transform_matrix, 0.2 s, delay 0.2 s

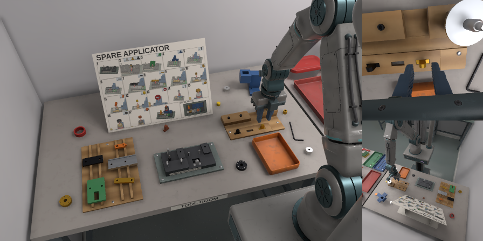R 506 -50 860, 0 0 -100, -1 -100 0, 28. Base. Camera -194 429 1677, 68 -16 -72, -25 -97 -2
matrix: 1.000 -0.007 -0.001 0.506 -0.007 -1.000 0.004 -0.050 -0.001 -0.004 -1.000 0.860; gripper: 0.028
base: 0.000 0.000 0.000

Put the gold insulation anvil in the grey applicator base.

matrix: 1.000 -0.008 0.001 0.506 -0.008 -1.000 0.001 -0.049 0.001 -0.001 -1.000 0.852
